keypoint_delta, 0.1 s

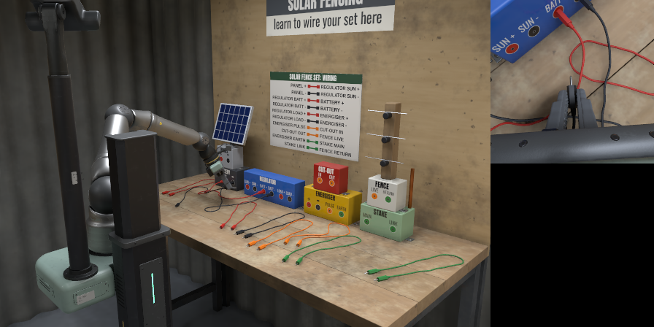R -78 552 1843, 49 87 6, 13 -1 -99, 12. Base. Camera 630, 0 24 97, 100 1 0

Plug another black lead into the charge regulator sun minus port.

R544509490480499530491500558 B500500500
